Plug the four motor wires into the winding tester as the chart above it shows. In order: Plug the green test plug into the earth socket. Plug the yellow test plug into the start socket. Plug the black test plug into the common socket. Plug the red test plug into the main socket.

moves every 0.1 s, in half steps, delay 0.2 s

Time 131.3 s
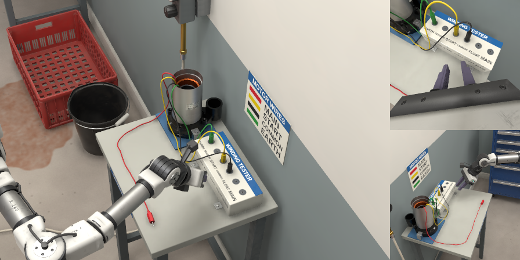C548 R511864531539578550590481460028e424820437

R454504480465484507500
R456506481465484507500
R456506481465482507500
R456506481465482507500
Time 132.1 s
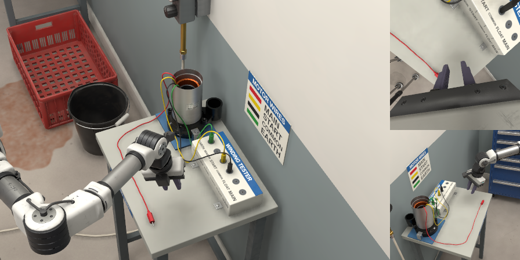C548 R492866522522597512598478494028e427798441

R465514486465484507500
R468514486465484507500
R469516487466482506500
R473518488466482506500e529490537
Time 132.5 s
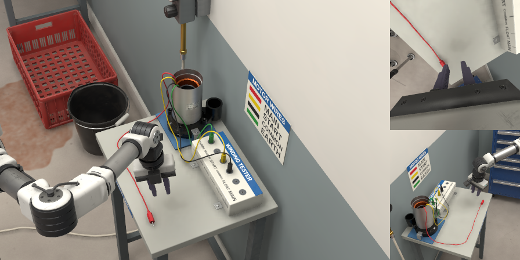C548 R485869519517598490598484511028e431790447

R475520489465484507500e535516532
R478524492465484507500e539520538
R481528492468484507500
R487528494478490505500
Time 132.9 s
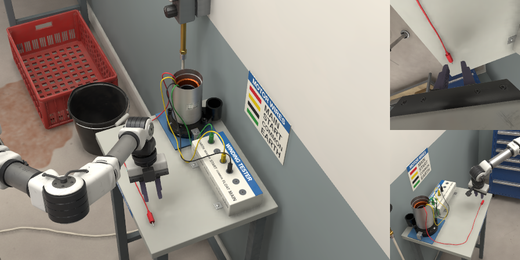C548 R479873517516593468596493527028e437788455

R494524498490496502500
R497516500
hold
R500500500
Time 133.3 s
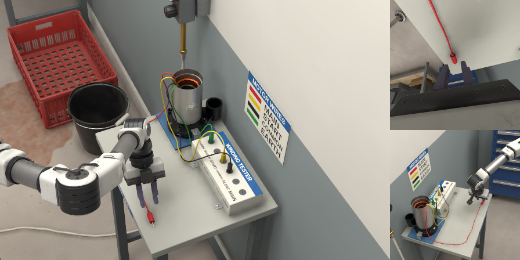C548 R477878515515589457594500533028e442790461

hold
hold
R501514493498500499500
R502528486
R503538481497498500500
